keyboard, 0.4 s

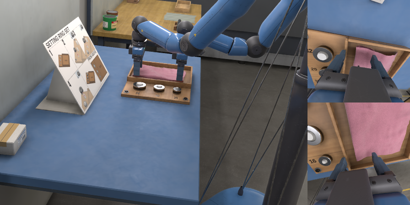R 177 654 1679, 1 100 10, 9 -10 99, 79. L -23 654 1702, 1 100 9, 10 -10 99, 79. Base. Camera 722, 4 44 90, 100 -8 0

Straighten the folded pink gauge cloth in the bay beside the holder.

R> f1 x10 L> f2 x10
